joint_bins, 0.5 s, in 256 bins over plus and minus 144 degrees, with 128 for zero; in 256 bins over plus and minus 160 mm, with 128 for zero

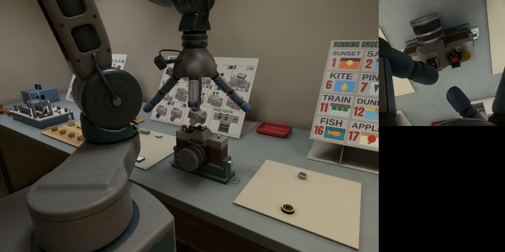R joints -36 57 -23 135 1 68 -52, 390 20 164, 0 -1 -100, 86 50 0, 21, tips 0 -19 127, 124 0 138, 0 21 127, -124 0 138. Torso joints 533. Base. Camera -90 -313 350, 75 56 -35, 59 -81 -3

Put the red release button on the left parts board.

126 127 130 130 128 125 130 23 128 128 128 129 128 128 128 127 127 128 128 128 128 128 128 128
